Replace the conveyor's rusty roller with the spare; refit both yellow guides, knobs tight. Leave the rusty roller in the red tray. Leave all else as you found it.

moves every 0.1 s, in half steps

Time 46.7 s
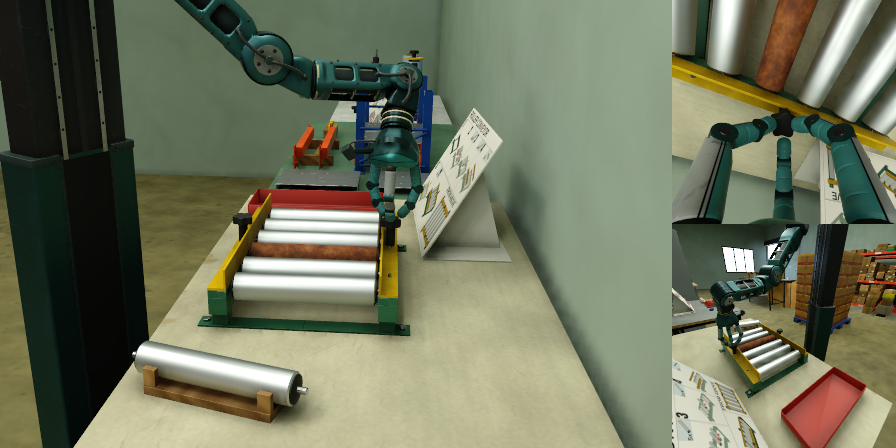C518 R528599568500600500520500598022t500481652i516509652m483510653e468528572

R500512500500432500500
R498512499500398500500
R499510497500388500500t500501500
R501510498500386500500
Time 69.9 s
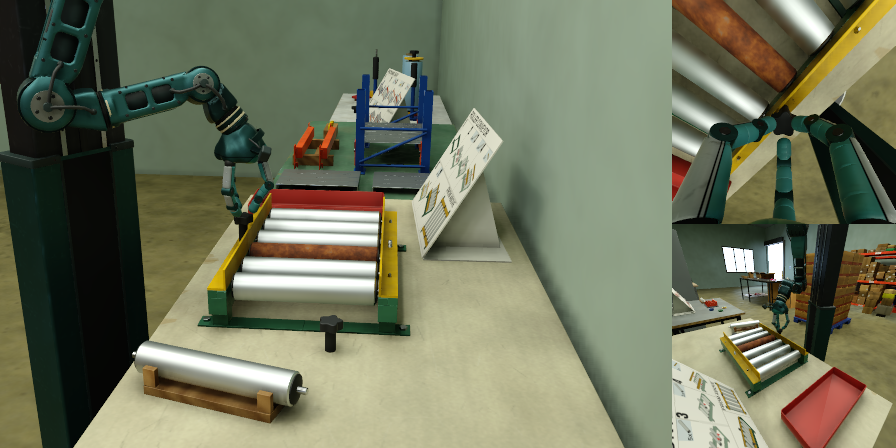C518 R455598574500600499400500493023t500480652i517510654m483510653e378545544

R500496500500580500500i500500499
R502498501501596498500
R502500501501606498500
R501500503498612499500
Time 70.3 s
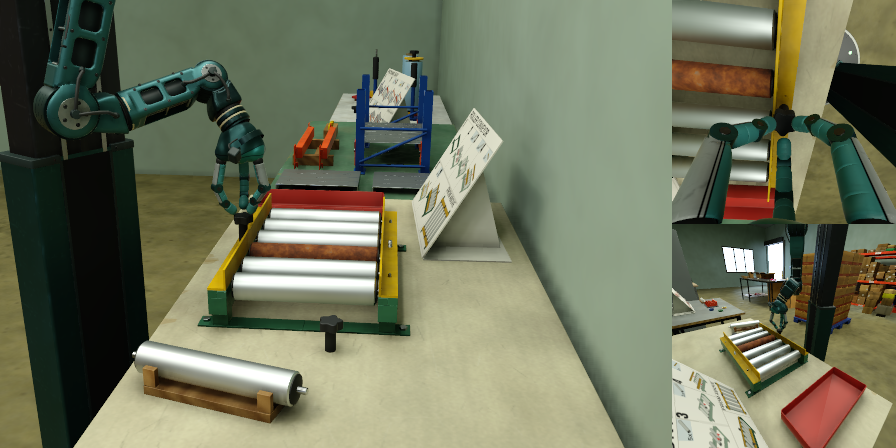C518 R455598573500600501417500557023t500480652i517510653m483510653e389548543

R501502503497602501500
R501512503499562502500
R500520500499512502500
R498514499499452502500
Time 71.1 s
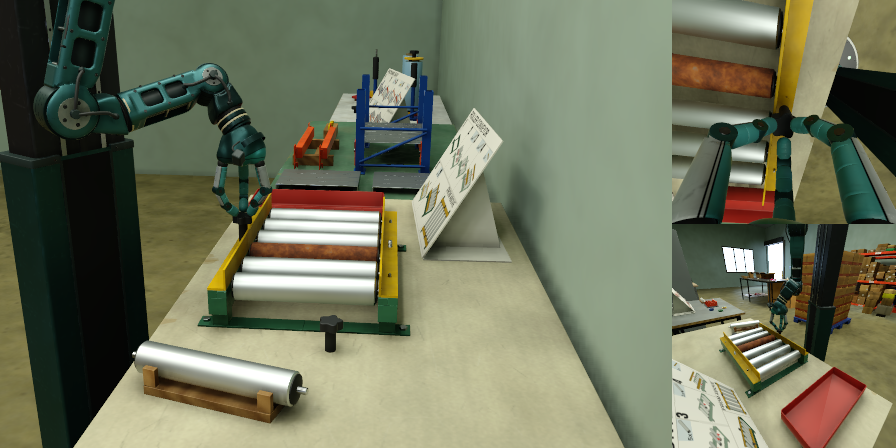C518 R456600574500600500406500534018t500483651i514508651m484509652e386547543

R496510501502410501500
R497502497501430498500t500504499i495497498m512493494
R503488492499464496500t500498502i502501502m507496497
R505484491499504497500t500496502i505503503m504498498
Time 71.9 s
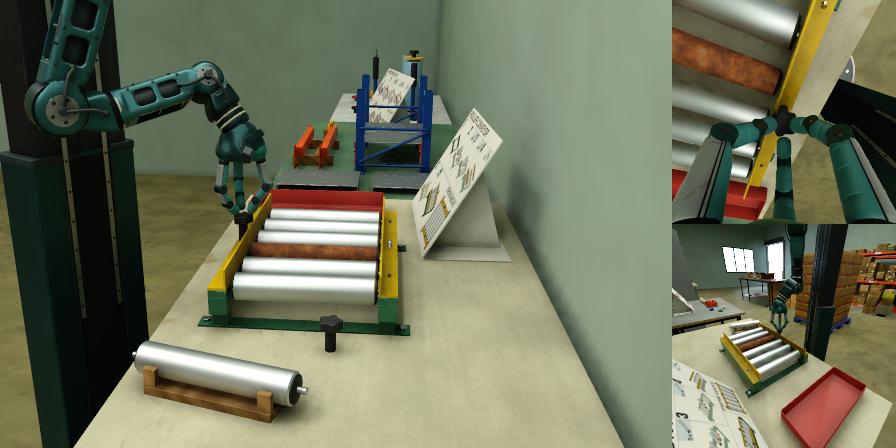C518 R455598573499600500406499534021t500481652i515509652m484509652e385547542

R501500503500610500500
R502500501500608500500
R502508501498574499500
R499518502
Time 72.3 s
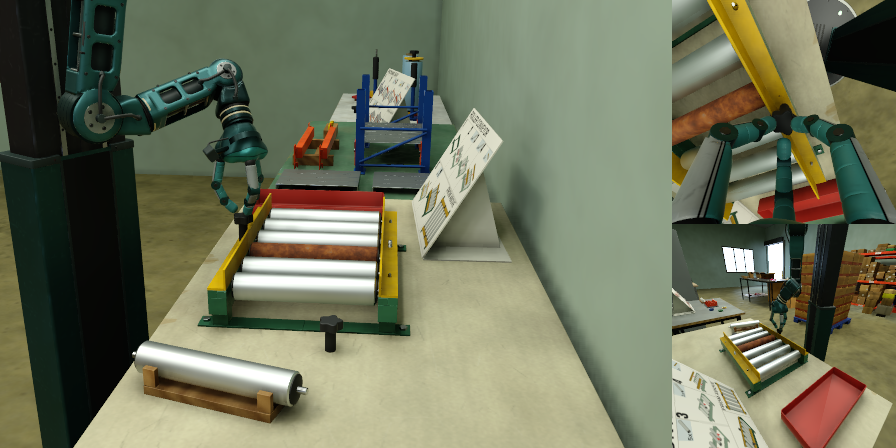C518 R456599574501600500451500587022t500480652i516509653m483510652e396551548

R497518501499470502500
R500512500501420503500i501501501
R501510498501394503500t500501500i502501502
R501510498500388500500i503502502
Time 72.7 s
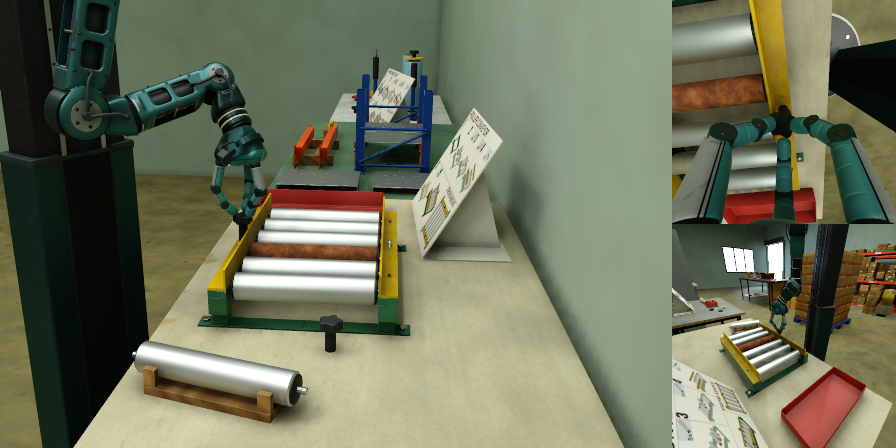C518 R455600574499600500418499558021t500480652i515509651m483510652e390549544

R500510500500396500500t500501500
R500510500502406501500
R500508500503422499500i503502503
R500498500501454498500
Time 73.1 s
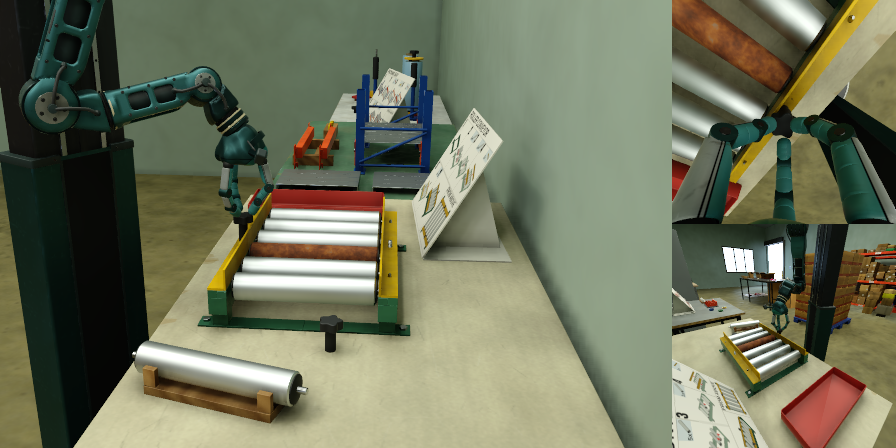C518 R455599574499600499400499494021t500481652i515509651m483510652e379545545

R502490501501490498500i504502503
R503490499502534501500t500501500
R501494498502568501500i500500499
R502498501501588498500
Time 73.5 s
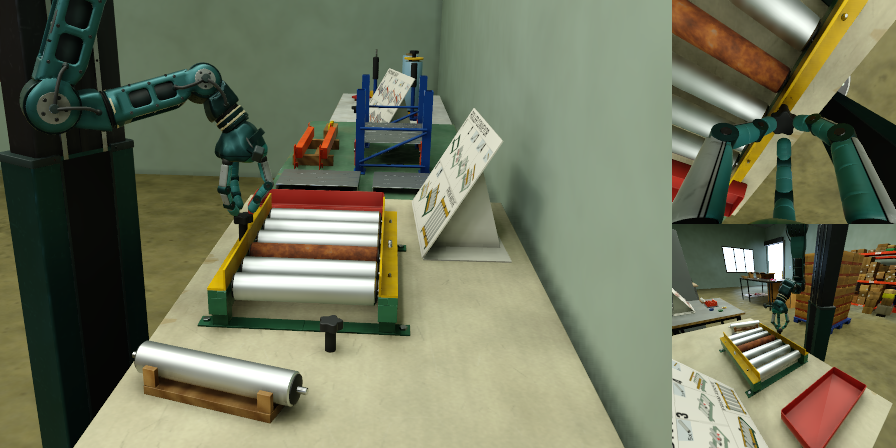C518 R455598573499600500401499512023t500481652i518511654m483510652e381546543

R501500503499600497500i498499499
R501500503498608499500
R501500503500612500500
R501506503500588500500
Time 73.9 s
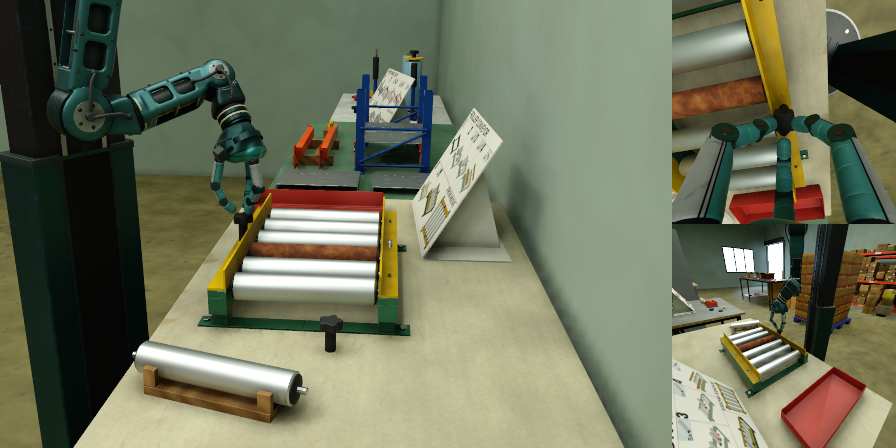C518 R455598574500600500437500578022t500481652i517510653m483510652e393550546

R502516501499544502500
R500518500499486502500
R498512499499432502500t500499500
R498512499499400502500
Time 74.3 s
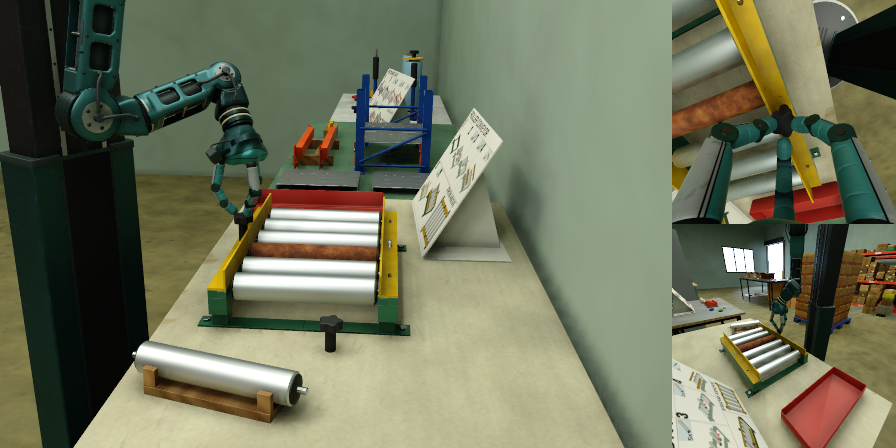C518 R456599574501600500442501582022t500481652i516509652m483510652e393550546

R498512499501388503500
R500512500502392501500t500499501i501501501
R500512500502404501500
R498512499502414501500t500498502
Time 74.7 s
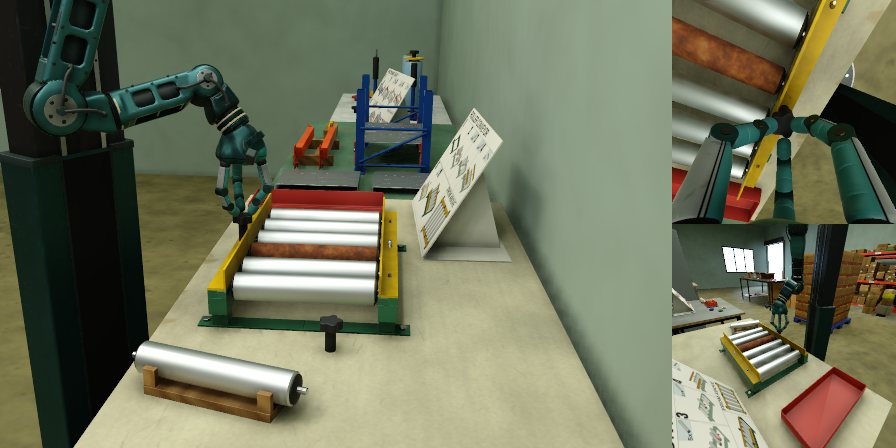C518 R456599574500600499401500511021t500482651i516509652m483510652e382546543

R500512500502444501500t500497502i502501502
R500512500501476498500
Rt500496502
Ri503502502
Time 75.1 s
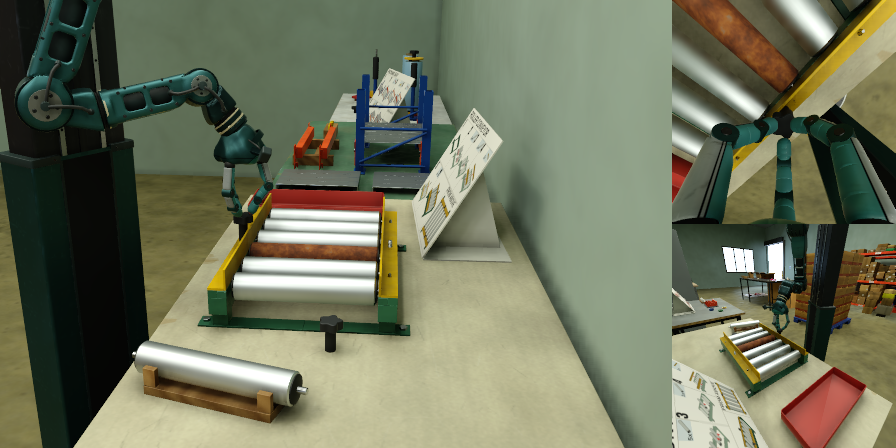C518 R455599574501600499401501486020t500483652i515509652m483510653e377545545

Rt500495502
R502504501t500495503
R500492500501502503500
R500492500501528503500t500495503i504502503
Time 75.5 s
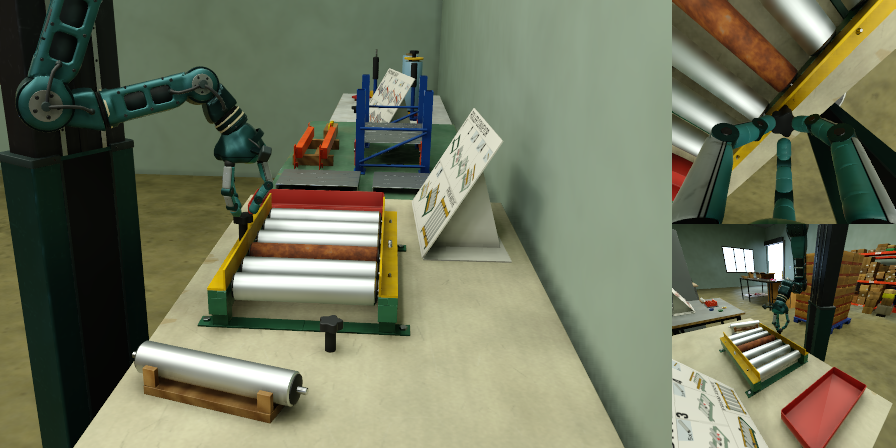C518 R455598574500600499401500489025t500478654i518510653m483510653e377545545

R502494501502560501500t500500499i501500500
R502498501500582500500t500502498i499499499
R502498501500598500500t500503498
R502500501498606499500i499499499
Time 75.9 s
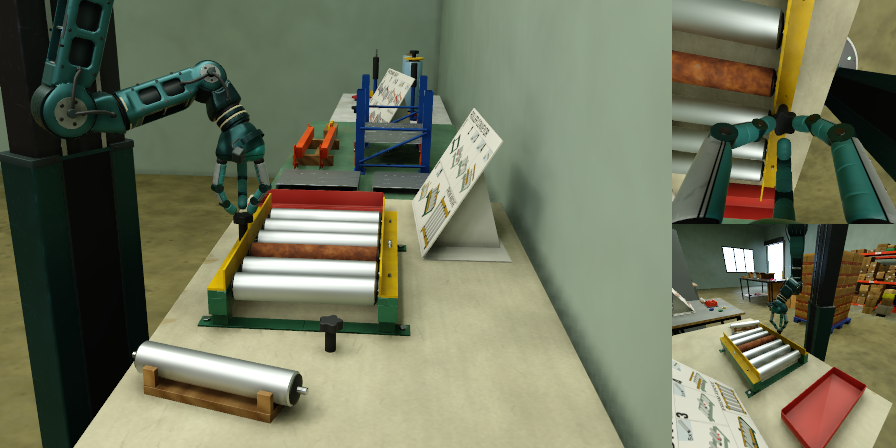C518 R455598573499600500409499541024t500480653i518510653m483510653e386547543

R501500503498610499500
R501504503498598499500
R501512503499558502500
R500518500499506502500
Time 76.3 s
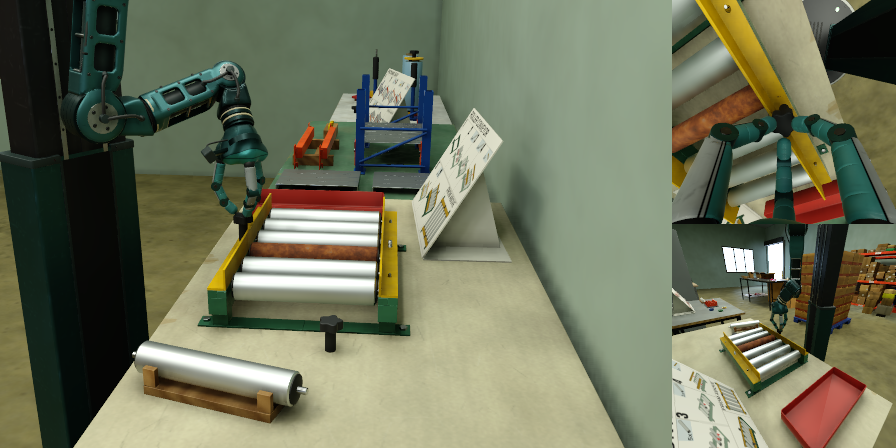C518 R456599574500600500453500588023t500481652i517510652m483510653e396551548

R498514499499448502500
R498512499500406500500
R501512498502390501500
R501510498502390501500i501500502
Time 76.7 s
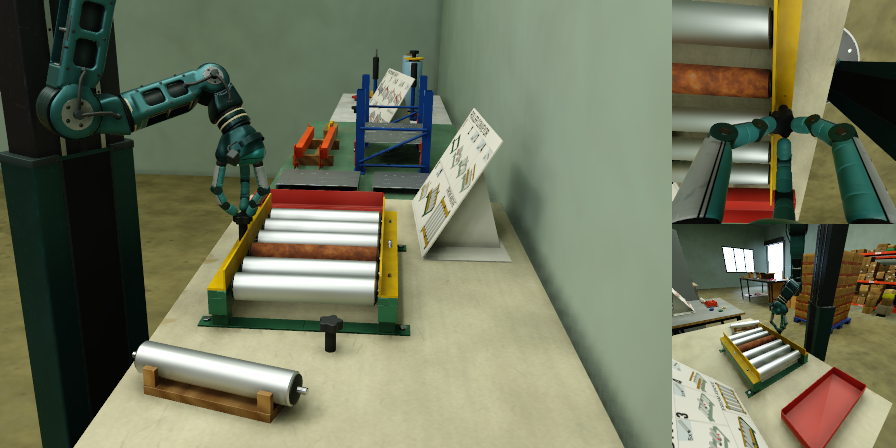C518 R455599574499600500409499542022t500480652i516509651m483510653e388548543

R501512498500400500500m501500500
R500512500500410500500i501501503
R503504499501432498500
R503494499503466499500i502501503
